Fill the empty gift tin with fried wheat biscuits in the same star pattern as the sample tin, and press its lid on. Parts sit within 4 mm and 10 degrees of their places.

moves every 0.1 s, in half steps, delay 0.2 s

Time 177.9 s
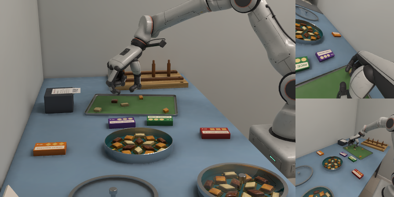C517 R480613630500600498416499446025t524534654i523599657m509562605r486558594l470555585e590518603

R498550529502528500500
R500540510502518502500
R500526502504510501500
R500510498
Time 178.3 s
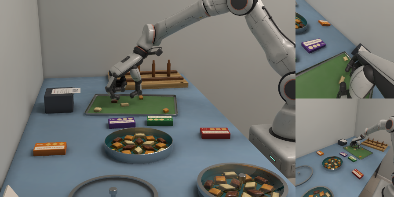C517 R479625641501600498406500466025t524534654i523599657m509562605r486558594l470555585e589521607

hold
hold
hold
R502498498
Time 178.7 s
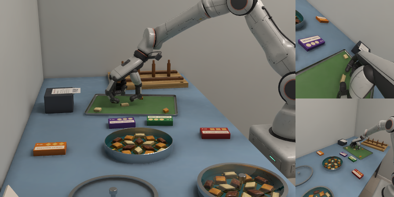C517 R479626641501600499405500468025t524534654i523599657m509562605r486558594l470555585e588521607

R503498495
R503498495
R501498496
hold
hold
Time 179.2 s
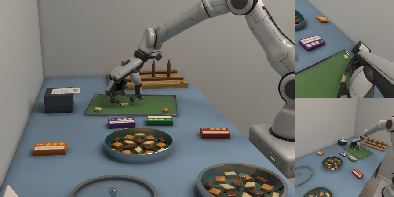C517 R479626640500600500405500468025t524534654i523599657m509562605r486558594l470555585e589521606

hold
R502508500
R504516499t500504500i500497499
R504516499500502500500t501506500i501494499
R502508500
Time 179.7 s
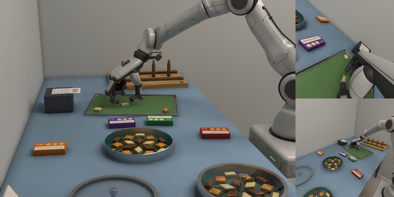C517 R479628640501600500405500468025t524534654i523599657m509562605r486558594l470555585e588521607

R502504500i500495500
Ri500496500
Rt500501500i501496500
Rt500502500i501495500
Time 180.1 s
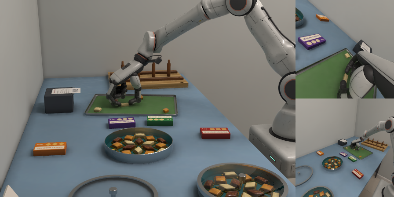C517 R479630640501600500405500469016t524540654i524592656m509562605r486558594l470555585e588521607

Rt500499500i500499500
Rt500502499i500498499m500500498r500500498l500500498
R502498500m500499495r500500496l501500496
Rt500505499i500496499r500500496
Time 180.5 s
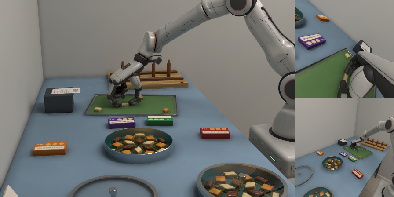C517 R479630640501600500405500469015t524540655i525590657m509562605r486558594l470555585e588521607

Rm500500495r500500496l501501496
R502498502m500500495r500500496l501501496
Rr500501496
Rm500500496r500501496l500501497
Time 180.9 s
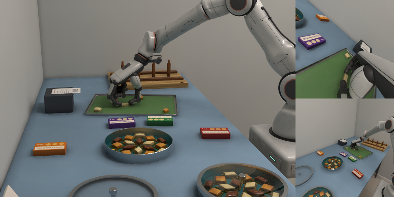C517 R479630640500600500405500469014t524540655i525590657m509562599r486557589l470556580e588521607

Rm500501496r500501496l500501497
hold
R502492500m500501497r500501498l500501498
R502482500
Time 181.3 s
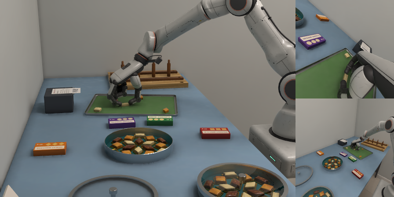C517 R479630640500600500405500469014t524541655i525590657m509562593r486558584l470558575e588521607

R503466495500496502500m500501499r499502498
R503450487500486500500
R501438469500476500500
R501436449500468500500
